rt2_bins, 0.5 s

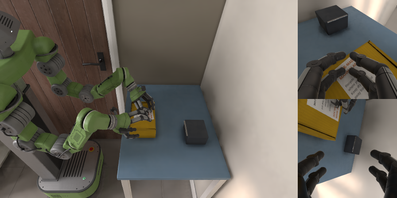R 608 -170 199, 75 34 -57, 53 23 82, 90, tips 19 -53 146, 18 53 147, -18 53 146, -18 -53 146. L 650 3 112, 61 -48 -63, -61 -79 0, 6, tips 19 11 147, 18 -11 146, -18 -11 147, -18 11 147. Base. Camera 626 -654 852, 2 71 -70, 100 -1 2

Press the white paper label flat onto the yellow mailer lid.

0 128 128 128 128 128 128 73 128 128 128 128 128 128 128 128 128 128 128 128 124 133 118 128 127 127 243 128 128 128 128 128 128 128 128 128 128 128 128 128 128 128
